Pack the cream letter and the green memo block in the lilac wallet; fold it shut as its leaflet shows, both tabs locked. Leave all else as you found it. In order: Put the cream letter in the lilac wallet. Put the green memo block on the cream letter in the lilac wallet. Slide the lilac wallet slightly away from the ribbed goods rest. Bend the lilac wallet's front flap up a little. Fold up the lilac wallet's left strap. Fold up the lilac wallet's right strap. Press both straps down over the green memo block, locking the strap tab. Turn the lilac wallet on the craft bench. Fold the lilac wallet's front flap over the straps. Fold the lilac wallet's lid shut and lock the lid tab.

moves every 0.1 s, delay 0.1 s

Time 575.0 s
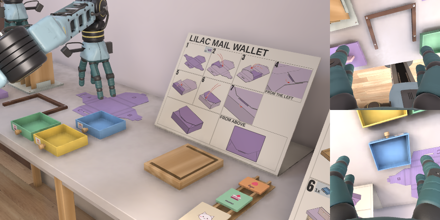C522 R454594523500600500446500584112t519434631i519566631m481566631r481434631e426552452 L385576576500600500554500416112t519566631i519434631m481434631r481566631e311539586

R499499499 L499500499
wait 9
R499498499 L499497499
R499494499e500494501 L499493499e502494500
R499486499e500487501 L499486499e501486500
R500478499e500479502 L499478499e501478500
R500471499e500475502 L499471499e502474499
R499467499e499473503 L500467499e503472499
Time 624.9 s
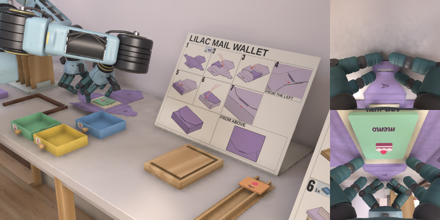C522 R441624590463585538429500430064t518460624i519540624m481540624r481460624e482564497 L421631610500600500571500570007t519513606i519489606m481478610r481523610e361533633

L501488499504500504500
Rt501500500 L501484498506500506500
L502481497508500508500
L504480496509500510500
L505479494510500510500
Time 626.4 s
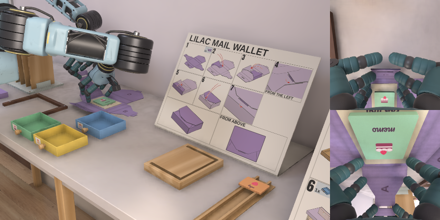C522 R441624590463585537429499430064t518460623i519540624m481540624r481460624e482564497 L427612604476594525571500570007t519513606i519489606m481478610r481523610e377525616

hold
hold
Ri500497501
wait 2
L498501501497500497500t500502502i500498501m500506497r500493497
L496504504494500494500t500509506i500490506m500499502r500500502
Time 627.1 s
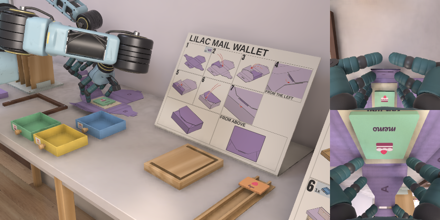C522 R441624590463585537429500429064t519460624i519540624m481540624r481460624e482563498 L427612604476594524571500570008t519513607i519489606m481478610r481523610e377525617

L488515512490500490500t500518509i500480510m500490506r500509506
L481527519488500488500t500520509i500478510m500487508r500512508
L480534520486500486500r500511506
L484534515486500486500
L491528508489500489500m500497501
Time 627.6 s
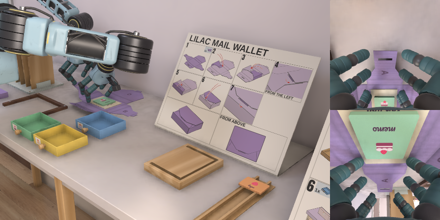C522 R441624590463585537429500430064t519460624i519540624m481540624r481460624e482563497 L422621609491599509571500570052t519534618i519467617m481467617r481534618e364528629

L496522503i500499500r500501500
L499516501497500497500
L500511500t500492494i500508494m500507494r500493494
L500508500t500489491i500511491m500511491r500489491
L500506500t500490492i500510492m500510492r500490492
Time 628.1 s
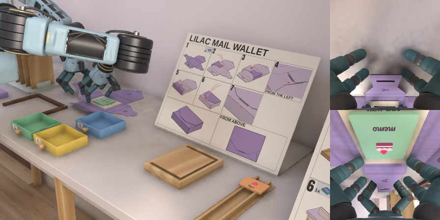C522 R441624590463585537429500430064t519460624i519540624m481540624r481460624e482563498 L421629610499600501571500570046t519531615i519469615m481469615r481532615e361532632

L500505500t500492496i500509495m500508495r500491495
L500502500t500490499i500510498m500510498r500490498
L501495499497500497500t500495500i500505500m500505500r500493500
L503488497494500494500t500495500i500505500m500505500r500495500
L505483495490500490500t500499499i500501499m500501499r500499499
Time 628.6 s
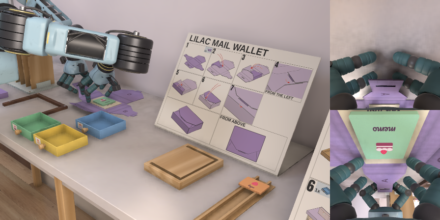C522 R441624590463585537429500430064t519460624i519540624m481540624r481460624e482563498 L421630610500600500571500570020t519518609i519481609m481481609r481518609e360533633

L507481492488500488500t500497499i500504498m500504498r500497498
L510482489485500485500t500499500i500501500m500501500r500498500
L514483486484500484500t500498500i500503499m500503499r500496499
L517487483483500483500t500497498i500505497m500505497r500494497
L519491481483500483500t500497498m500505497
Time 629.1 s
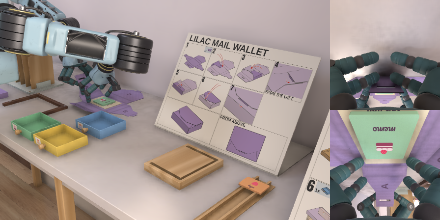C522 R441624590463585537429500430064t519460624i519540624m481540624r481460624e482563497 L425622605519596481571500570013t519515608i519485608m481485608r481515608e350535638

L520497479483500483500t500501501i500499502m500499502r500502501
L520501480484500484500
Ri500496501 L515502486488500488500
R499507500500500500500 L508502493
R498507501496500496500 L502502498
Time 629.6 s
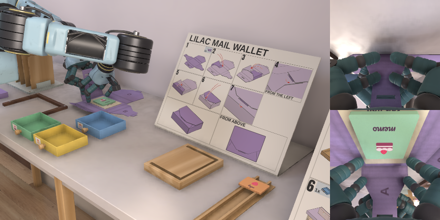C522 R441624590463585537429500430064t519460624i519540624m481540624r481460624e482563497 L433621597538584461571500570013t519515609i519485609m481485609r481515608e346544641

R497508501491500491500 L499503500
R497509502487500487500 L498504501
R497509503485500486500 L498504501
R497509503485500485500t500501500r500500501 L499505501
R497510502486500486500 L499506501e503500499
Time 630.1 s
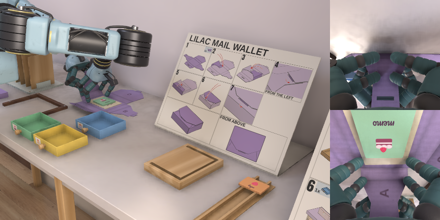C522 R440625591476594524429500429064t519460624i519540624m481540624r481460623e481560509 L433622598539583460571500570013t519515609i519485609m481485609r481515609e345545641

R498509502487500486500e490491536 L499507501
R498509501488500487500 L499507501
R499508501490500489500 L499506500
R499508500492500492500 L500506500
Lr500500501
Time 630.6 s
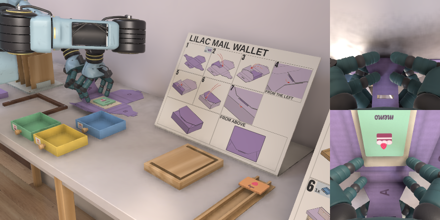C522 R440627591494600506429500429064t519460624i519540624m481540624r481460624e477557522 L432625599539583460571500570013t519515609i519485609m481485609r481515608e345546641

Ri500497500 Lm500499501
hold
Lr500500501
Rr500499500
hold
Ri500496501 L498497501
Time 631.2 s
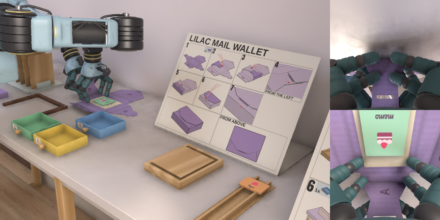C522 R440627591497600503429500429064t519460624i519540623m481540624r481460624e477557523 L432626599540583460571500570013t519515609i519485609m481485609r481515609e345546641

L492493508501500501500
R502501496 L485490514502500502500m500499501r500500501
R507494492 L480488519502500502500m500500501
R515485484499501499500 L482485517502500502500t500511501i500489501m500490501r500511501
R524474475i500499500 L489480510t500523511i500476512m500477512r500524512
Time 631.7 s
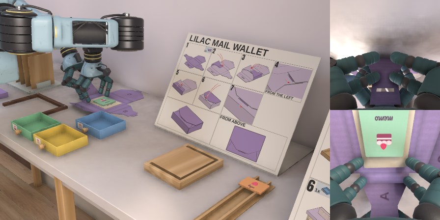C522 R441626590497600503429500429061t519460624i519538624m481540624r481460624e478556521 L427623604538584461571500570014t519515609i519485609m481484610r481515610e338544642

R531472467i500502500 L495476503t500520513i500477514m500477514r500523514
R537478461i500503499 L499475499i500484511
R540487458499499499500t500506493i500497493m500494493r500507493 L507474491t500506505
R542494456e509492448 L520471479
R543498456t500506493i500495493m500494493r500506493 L532470467
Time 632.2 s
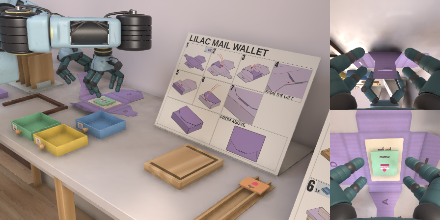C522 R455618576498600502429500430056t519464620i519537621m481537621r481463621e484551502 L427612604538585462571500570062t519539623i519460623m481460624r481540624e337539642

R543500455498500499500t500506494i500494494m500493494r500506494 L539471460
R542504456t500501500i500499500m500499500r500501500 L542475456
R540511458t500503499i500495499m500495499r500505499 L544482454
R534518464499500499500t500501499i500498499m500498499r500502499 L544494454e555493476
R526522473t500504498i500495498m500495498r500505498 L543507455
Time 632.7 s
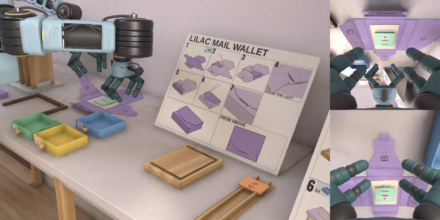C522 R472619558499600501429500429044t519470615i519530616m481530616r481470616e483552481 L444602588537585462571500570064t519540624i519460624m481459624r481540624e357534635

R515519484499500498500t500505498i500493497m500493497r500507497 L537523460
R507513492t500499500i500501500m500502500r500498500 L529540469
Rt500500499i500500499m500500499r500501499 L519547479
Rt500498499i500502499m500503499r500498499 L511545488
R498499500r500499499 L505533494
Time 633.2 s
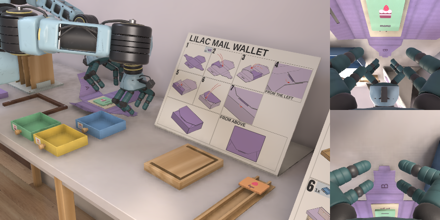C522 R478626552500600500429500429039t519472613i519527614m481527613r481473614e482552478 L457614573537585462571501570064t519540624i519460624m481459624r481540624e374540625

Rt500499500i500501499 L502519497
hold
hold
hold
hold
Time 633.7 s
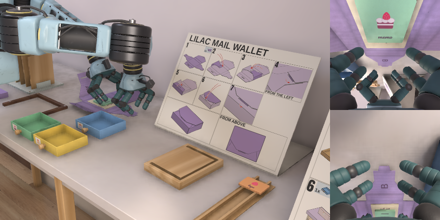C522 R478626552500600500429500430040t519472613i519528613m481528612r481472613e482552478 L459621572537585462571500570064t519540624i519460624m481459624r481540624e375543624

hold
hold
L498499501
hold
R498499501
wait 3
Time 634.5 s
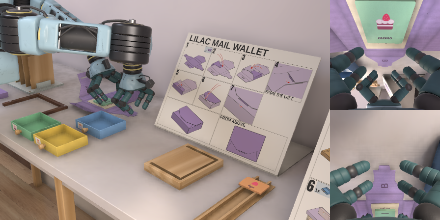C522 R478625552500600500429500429040t519472613i519528613m481528612r481472613e482552478 L459621572537585462571500570064t519540624i519460624m481459624r481540624e375543625

R500503500 L499509500
R500507499 L499517499
R500511499 L498517499
R500511499
R500510500 L498506500
R500508501
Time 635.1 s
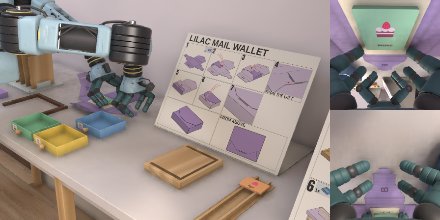C522 R478629552500600500429500430040t519472613i519528613m481528612r481472613e482554479 L459624572538585462571500570064t518540623i519460623m481459624r481540624e376545624

R499505501
L498506500500500500500
R499502500t500503497i500497497m500497497r500503497
Rt500509497i500491497m500491497r500509497 Li500500502
R499502500t500509497i500490497m500490497r500509497
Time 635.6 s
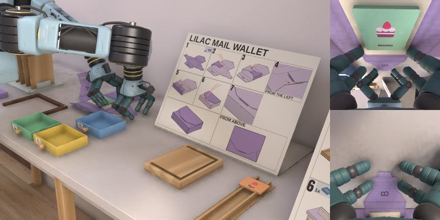C522 R478631552500600500429500430034t519475610i519525610m481525610r481475611e482554479 L459624572538585463571500571064t518540623i519460623m481459624r481540624e376545624

Rt500509499i500490499m500490499r500509499 Lt500500501i500499502
Ri500494499m500499499r500501499
Rt500505500i500495500
Rt500500499i500499500m500497498r500503498 Lt501499501
Rt500501498i500498498m500494497r500506497
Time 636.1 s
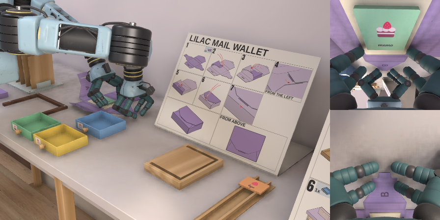C522 R478631552500600500429500430014t519485609i519515609m481522610r481477610e482554479 L459624572537585463571500571064t518540624i519460624m481459624r481540624e376545624

Rt500502498i500496497m500492496r500509496
Ri500496497m500491496
Rt500502499
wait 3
Lt500499500
Li500498502
hold
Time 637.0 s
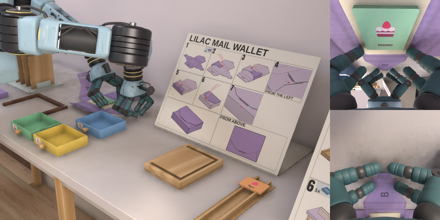C522 R478631552500600500429500430008t519487607i519511606m481521610r481477610e482554479 L459624572537585463571500570064t519540624i519460624m481459624r481540624e376545624

hold
hold
hold
hold
hold
hold
hold
Li500498501
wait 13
Lt501499500
Li500497501
hold
hold
hold
L498506500
hold
Lt500500501
hold
hold
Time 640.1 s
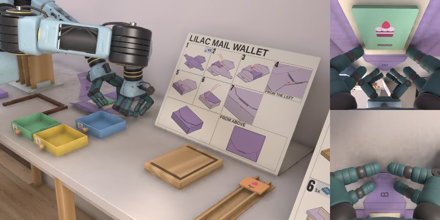C522 R478631552500600500429500430008t519487607i519511606m481521610r481477610e482554479 L459624572537585463571500570064t519540624i519460624m481459624r481540624e376545624

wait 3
Li500498501
hold
hold
R499497501499500500500
R499494501498500499500
R498489501496500496500r500509495
R498484502494500493500 Lt500501500
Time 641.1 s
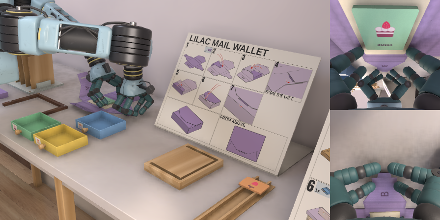C522 R478629552501600498429500430008t519487607i519511606m481521610r481477610e483554480 L459624572537585463571500570064t519540624i519460624m481459624r481540624e376545624

R497481503492500491500 Li500498502
R496479505490500490500
R494478506490500490500
R493479507490500491500
R492479508491500491500e502490529
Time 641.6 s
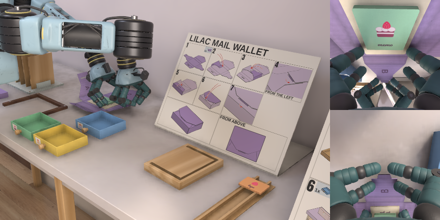C522 R477621554515598485429500429008t519487607i519511606m481521610r481477610e484551488 L459624572537585462571500570064t519540624i519460624m481459624r481540624e376545624

R491481509491500491500e501490531
R489482510491500491500e499491533
R488483511490500490500e498492535
R487484512490500490500e495493540 Li500497501
R487485513490500490500e493489541 Lt500500501
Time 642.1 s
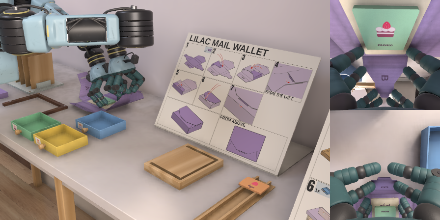C522 R473613557528592472429500429008t519487607i519511606m481521610r481477610e484548502 L459624572537585462571500570064t519540624i519460624m481459624r481540624e376545624

R487487513490500490500e491487540
R488490512491500491500e490486536
R492493508
R496496504497500497500
hold
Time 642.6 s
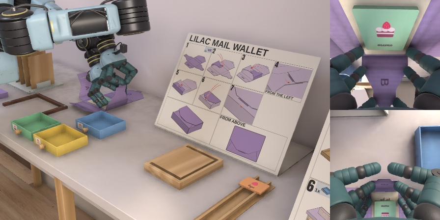C522 R469609561537585462429500430008t519487607i519511606m481521610r481477610e480543515 L459624572537585462571500571064t518540624i519460624m481459624r481540624e376545624

hold
Lt500501500
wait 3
R500499500501500501500
R501499499504500504500t500498501i500502501m500493496r500508496e502495492
R503499497508500507500t500493502i500507503m500498498r500503498e505489480
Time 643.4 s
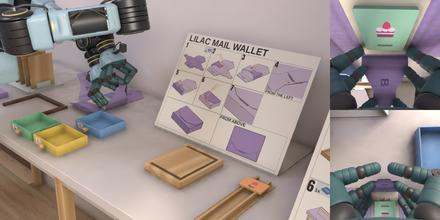C522 R469609561537585462429500430008t519487607i519511606m481522610r481477610e480543515 L459624572537585462571500571064t518540624i519460624m481459624r481540624e376545624

R505502494512500511500t500488503i500513504m500503499r500498500
R507506491515500515500t500500501i500502502m500498498r500501499
R509510490517500517500i500496499m500497498r500503498
R510511490517500518500t500507498i500491497m500493497r500506497 Li500497501
R510511490517500517500t500502500i500498500m500495500r500505500
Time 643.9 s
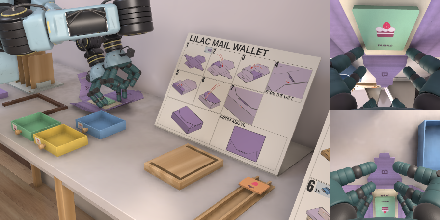C522 R472612559520596480429500429016t519484609i519515608m481520608r481479608e484543497 L459624572537585462571500571064t518540624i519460624m481459624r481540624e376545624

R510511490517500517500m500496501r500504501
R510511490518500517500m500501501r500499501
R509511490517500517500t500502499i500497499m500499499r500501499
R507513492515500514500t500505500i500496500m500496500r500504500
R504516495512500512500i500496501m500496501r500504501
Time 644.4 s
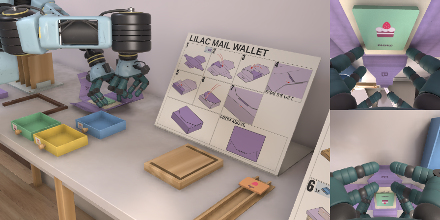C522 R475617555496600504429500429011t519486608i519513608m481516608r481483608e482548477 L459624572537585462571500571064t518540624i519460624m481459624r481540624e376545624

R502518498510500509500t500504501i500496501m500496501r500504501 Lt501501501i500497501
R501519499509500509500t500505501i500496501m500496501r500504501
R501519498508500508500t500505500i500495500m500495500r500505500
R501518498508501508500t500505500i500495500m500495500r500505500
R501515498508500508500m500495500r500505500 Li500497500
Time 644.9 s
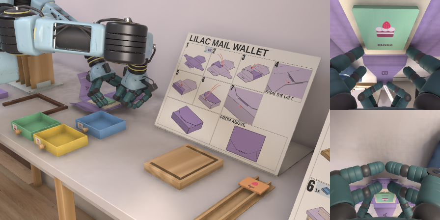C522 R476624554482597518429500429000t519493609i519507609m481509609r481489609e480552470 L459624572537585463571500570064t519540624i519460624m481459624r481540624e376545624

R500512499508500508500m500495500r500505500
R498506501508500507500t500502498i500498498m500499499r500501499
R496503504506500506500t500503498i500495497m500498498r500502498 Lt500501500i500497501
R495500506505500505500
R494500506t500503498i500496497
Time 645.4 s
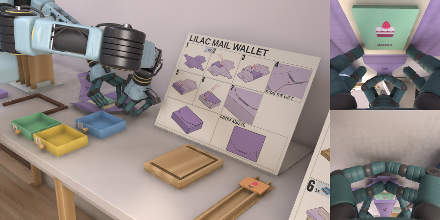C522 R476628555472592528429500429000t519494610i519506610m481506609r481493609e479553468 L459624572538585463571499570064t519540624i519460623m481459624r481540624e376545624

R495501505498500497500
R496502502491500491500t500502498i500497497e506494515
R498504501486500486500
R499504500483500483500t500503497i500496496m500497498r500503498 Lt500501501
R499504501483500483500t500504497i500493495m500495497r500505497
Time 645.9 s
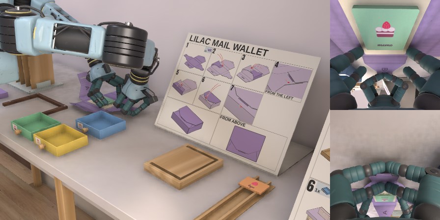C522 R474629556480596520429500429000t519494610i519506610m481506608r481493608e481552474 L459624572537585463571500571064t519540623i519460623m481459624r481540624e376545624

R499503501484500484500 Li500497502
R499502502486501485500t500505497
R497501503487500486500i500493496
R496500504488500487500
R495498505488500488500
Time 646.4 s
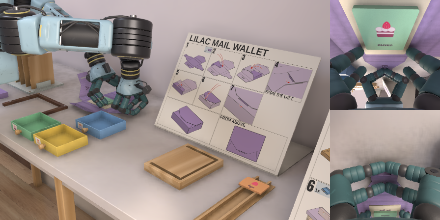C522 R475630556501600499429500430000t519495609i519506610m481505608r481494608e484550486 L459624572537585463571500571064t519540624i519460624m481459624r481540624e376545624

R495498505491500491500
R494498506
R492500507501500502500
R493501506506500506500
R496501503507500507500i500493495
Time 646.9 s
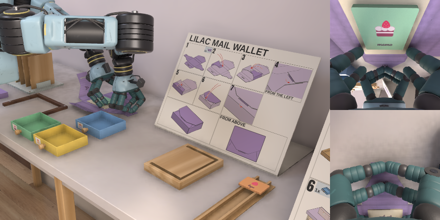C522 R473630558509599491429500430000t519495610i519506610m481505608r481494608e484550492 L458624572537585463571500571064t519540624i519459624m481459624r481540624e376545624

R498500501 Li500498501
R500493500 Lt500502500
R501486498
R502480497 Li500498501
R503479496m500496497
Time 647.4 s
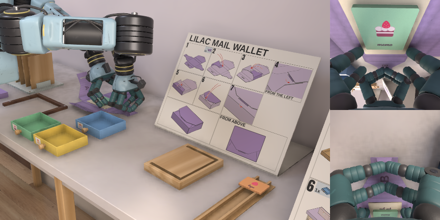C522 R472627558504600497429500429000t519495610i519506610m481505608r481494608e484550488 L458624572537585462571500571064t518540624i519460624m481459624r481540624e376545624

R506485494501500501500t500497500i500501499m500503501r500497501 Lt500501501
R509493492502500502500t500483505i500516505m500517506r500484506
R511499489502500503500t500477506i500526506m500526507r500475507
R511502488502500503500t500477505i500524505m500523506r500478506
R508502491502500502500m500514502 Li500498501
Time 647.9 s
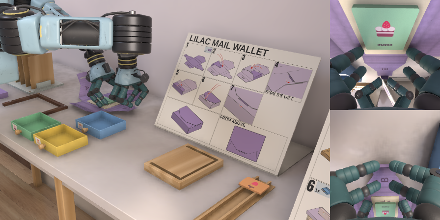C522 R476623555501600499429500430030t519477615i519523615m481523614r481477614e483549481 L458624572537585463571500571064t518540624i519460624m481459624r481540624e376545624

Rt500494500
R501500499i500502500r500498500
Rt500501500
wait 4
R500500500
Li500499502
hold
hold
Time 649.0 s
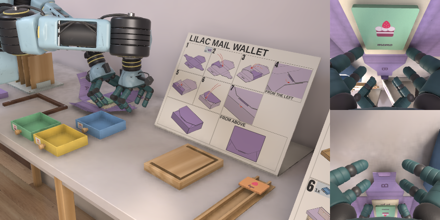C522 R477623553500600500429500430048t519468616i519532616m481532615r481468616e483549479 L458624572537585463571500571064t518540624i519460624m481459624r481540624e376545624

R500507501 Li500499501
R499513501499500499500e502500508
R499515501
R499513501499499499500t500505495i500494495m500495495r500506495
R499511501t500509493i500490493m500490493r500510493
R499511500t500509494i500490494m500491494r500509494 Lt501501500
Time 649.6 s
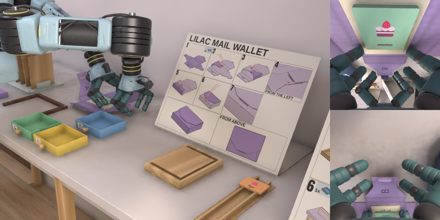C522 R477628554501600499429500429042t519472613i519529613m481529613r481471613e483550482 L458624572537585463571500571064t518540624i519460624m481459624r481540624e376545624

R500508500t500509497i500491497m500501500r500499500
R500505500i500493499m500501501
Rt500505500i500495500m500501501r500499501
Rt500501500i500499500m500499500r500501500 Li500499501
Rt500500499i500498498m500496498r500504498 Lt500500501
